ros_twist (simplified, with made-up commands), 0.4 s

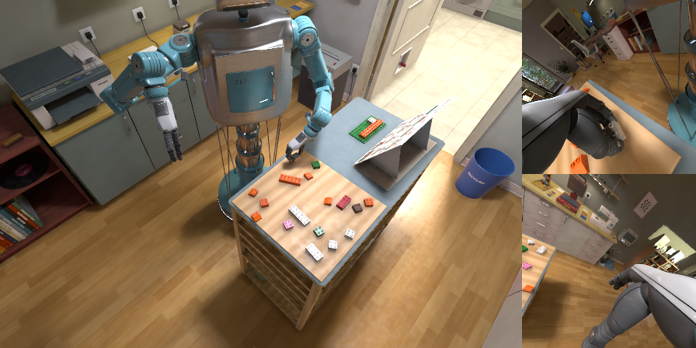R 476 -318 442, 0 0 -100, 100 0 0, 96, tips 15 -12 123, 21 106 124, 4 106 125. L 304 149 42, 0 1 -100, -28 96 1, 28, tips 15 -23 124, 24 -66 125, 6 -66 125. Base. Camera 1140 -232 1099, -59 15 -80, 26 96 -1

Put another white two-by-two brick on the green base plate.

right_twist: {linear: {x: 0.000, y: 0.000, z: 0.000}, angular: {x: 0.00, y: 0.00, z: 0.00}}
right_gripper: {position: 0.096}
right_thumb: {thumb_x: 0.000, thumb_y: 0.000, thumb_z: 0.000}
right_index: {index_x: 0.000, index_y: 0.000, index_z: 0.000}
right_middle: {middle_x: 0.000, middle_y: 0.000, middle_z: 0.000}
left_twist: {linear: {x: -0.002, y: 0.180, z: 0.064}, angular: {x: 0.01, y: 0.00, z: 0.08}}
left_gripper: {position: 0.013}
left_thumb: {thumb_x: 0.000, thumb_y: 0.000, thumb_z: 0.000}
left_index: {index_x: 0.000, index_y: 0.000, index_z: 0.000}
left_middle: {middle_x: 0.000, middle_y: 0.000, middle_z: 0.000}
cmd_vel: {linear: {x: 0.000, y: 0.000}, angular: {z: 0.000}}
